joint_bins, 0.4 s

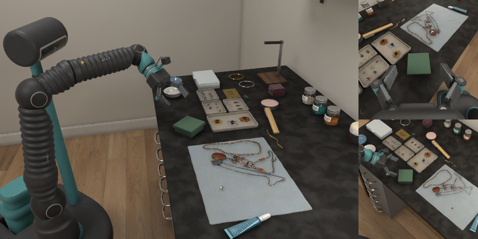R joints -76 3 88 -53 80 -96, 352 426 107, 80 -3 -60, -4 -100 0, 96. Torso joints 100. Camera 996 -375 616, -54 68 -49, 80 60 -5

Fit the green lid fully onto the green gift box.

done
